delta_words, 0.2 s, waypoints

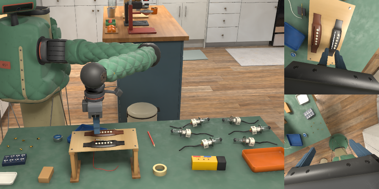R -670 451 1318, 0 100 0, -99 0 11, 110. L -164 630 1048, 0 100 0, 10 0 -99, 21. Camera 834, 0 43 90, 100 0 0

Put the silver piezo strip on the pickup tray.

R right 0 tipaway 0 L down 7 tipaway 0
